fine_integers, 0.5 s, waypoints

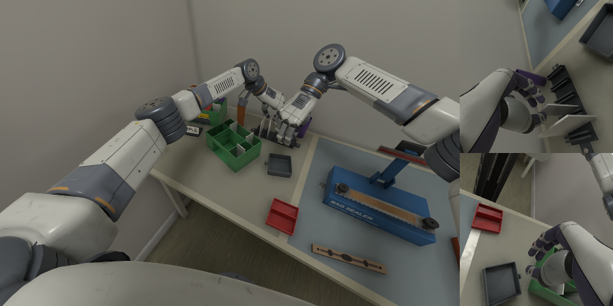R 533 -73 174, -2 3 -100, -81 59 3, 14, tips 15 33 125, 23 61 125, 6 62 126, -10 40 66, -22 39 60. L 723 -15 115, 34 -8 -94, 12 99 -4, 14, tips 15 -33 125, 24 -61 125, 6 -63 125, -10 -40 66, -21 -39 59. Base. Head 14 49. Camera 126 19 534, 64 16 -75, 24 -97 0
53257,-7266,17372,14206,-27901,-526,1397,1484,3254,12467,2342,6136,12506,588,6165,12562,-961,3992,6611,-2160,3872,5980,72269,-1539,11525,1615,27894,-813,1360,1475,-3350,12473,2402,-6135,12542,593,-6285,12501,-975,-4006,6592,-2125,-3910,5935,0,0,0,2401,8512

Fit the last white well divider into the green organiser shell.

53271,-7265,17371,14203,-27900,-532,1415,1499,3261,12468,2345,6141,12505,586,6159,12564,-965,3987,6605,-2143,3868,5986,72914,-1655,9939,1610,27883,-808,0,1486,-4284,12479,2408,-5138,12552,592,-5518,12505,-981,-3993,6574,-2131,-3916,5927,2,7,1,2384,8511
